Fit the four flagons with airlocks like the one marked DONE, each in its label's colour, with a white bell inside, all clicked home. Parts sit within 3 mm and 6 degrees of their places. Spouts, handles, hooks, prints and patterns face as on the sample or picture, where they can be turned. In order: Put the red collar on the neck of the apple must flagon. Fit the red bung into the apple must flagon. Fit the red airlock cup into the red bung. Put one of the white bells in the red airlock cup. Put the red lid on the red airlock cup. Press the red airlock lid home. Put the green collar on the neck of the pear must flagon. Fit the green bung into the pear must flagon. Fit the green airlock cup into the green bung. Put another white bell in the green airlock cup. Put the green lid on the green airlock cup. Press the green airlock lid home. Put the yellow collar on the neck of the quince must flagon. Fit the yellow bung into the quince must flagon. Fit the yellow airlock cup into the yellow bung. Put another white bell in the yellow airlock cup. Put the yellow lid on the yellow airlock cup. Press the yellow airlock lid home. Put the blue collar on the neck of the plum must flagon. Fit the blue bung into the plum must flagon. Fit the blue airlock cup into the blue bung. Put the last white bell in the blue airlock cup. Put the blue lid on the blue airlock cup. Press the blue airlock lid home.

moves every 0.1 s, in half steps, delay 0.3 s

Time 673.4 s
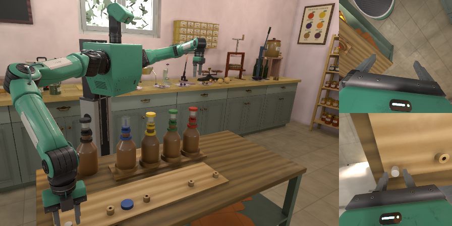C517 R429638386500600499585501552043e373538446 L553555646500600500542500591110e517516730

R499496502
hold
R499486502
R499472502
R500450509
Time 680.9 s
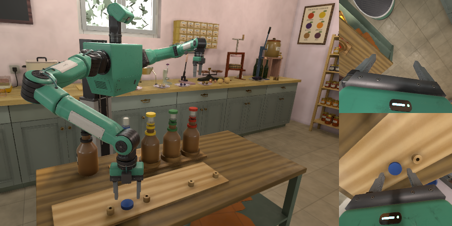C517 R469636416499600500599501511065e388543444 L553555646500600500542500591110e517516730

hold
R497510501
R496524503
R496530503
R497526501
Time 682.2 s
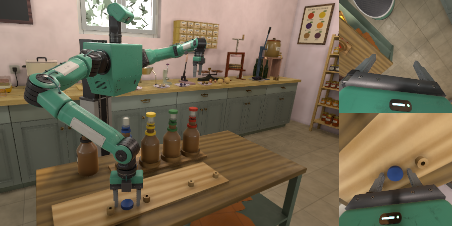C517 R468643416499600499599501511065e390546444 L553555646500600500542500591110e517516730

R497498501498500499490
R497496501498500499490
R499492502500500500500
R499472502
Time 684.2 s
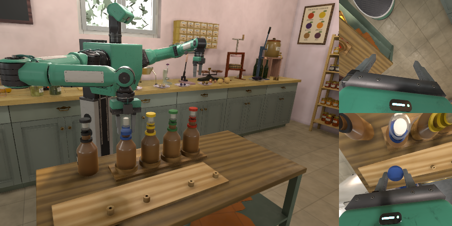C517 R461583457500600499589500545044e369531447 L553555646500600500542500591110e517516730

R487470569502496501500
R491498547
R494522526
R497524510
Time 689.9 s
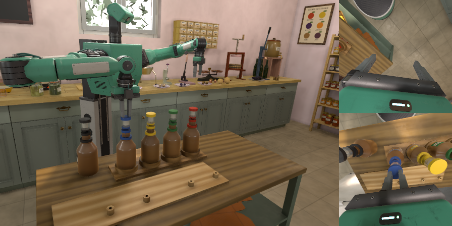C517 R458579478500600499585501552018e371531446 L553555646500600500542500591110e517516730

R575424529500500500540
R583432531500500500540
R576448532500500500527
R562466528
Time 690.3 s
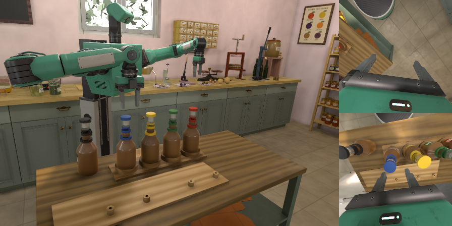C517 R466565481501600499585500552073e386527443 L553555646500600500541500591110e517516730

R540488519
R520506510
R505510503
hold
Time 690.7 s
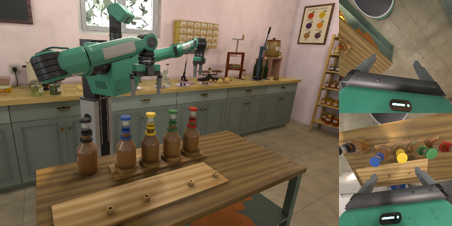C517 R482556487500600499585500552110e404525443 L553555646500600500542500591110e517516730

hold
hold
hold
hold
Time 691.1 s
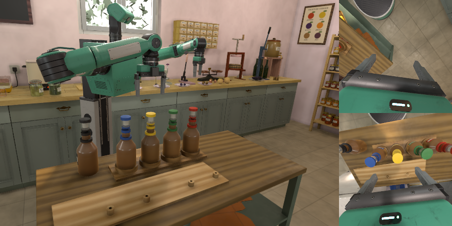C517 R483557488501600499585500552110e405525443 L553555646500600500542500591110e516516730

hold
hold
R498500499
hold
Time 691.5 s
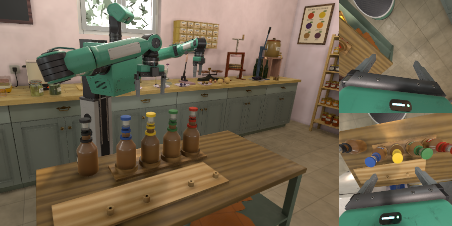C517 R483557488501600499585500552110e405525443 L553555646500600500542500591110e516516730

hold
hold
hold
hold
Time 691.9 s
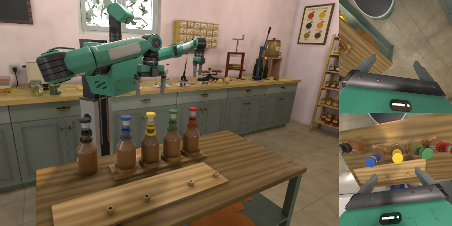C517 R483557488501600499585500552110e405525443 L553555646500600500542500591110e517516730

done
